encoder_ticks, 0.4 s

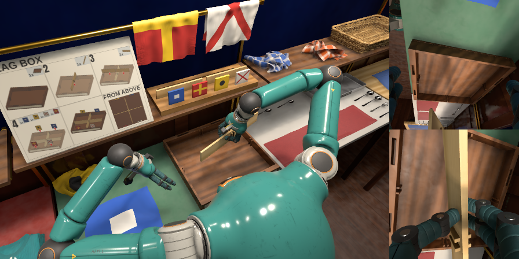R joints 126 76 -86 137 98 -73 74, 374 -135 1041, 28 9 -96, 93 24 29, 0, tips 0 -1 141, 12 17 149, -12 17 149. L joints 49 74 -8 135 102 -85 -101, 360 176 1024, 15 -49 -86, 98 21 5, 126, tips 0 75 145, 12 -74 147, -12 -74 147. Torso joints 451. Base. Camera -167 324 1795, 61 -34 -71, -48 -88 2
3479,2910,1064,3610,3162,1212,2890,0,0,-1,141,12,17,149,-12,17,149,2608,2891,1962,3582,3211,1084,895,126,0,75,145,12,-74,147,-12,-74,147,451,0,0,2048

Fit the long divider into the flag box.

3418,2944,1059,3612,3130,1261,2708,0,0,15,131,12,-2,141,-12,-2,141,2608,2891,1962,3582,3211,1084,895,126,0,75,145,12,-74,147,-12,-74,147,451,0,0,2048
